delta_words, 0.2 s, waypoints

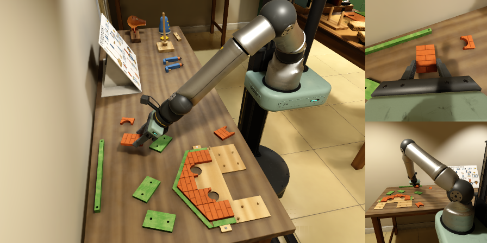R -161 631 678, -69 72 5, 7 0 100, 52. Base. Camera 690, 0 63 77, 100 0 0

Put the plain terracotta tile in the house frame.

R right 96 near 54 ccw 3 close 10 B499500500
